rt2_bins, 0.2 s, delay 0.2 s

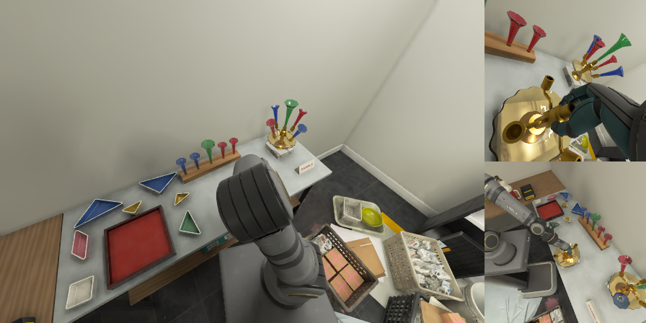R 445 -3 152, 0 0 -100, 83 -55 0, 27, tips 13 19 104, 20 60 105, 5 59 105. Camera 38 179 769, 63 -16 -76, -21 -98 3

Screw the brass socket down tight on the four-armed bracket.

0 128 128 129 128 127 53 226 128 129 128 128 126 128 128 126 127
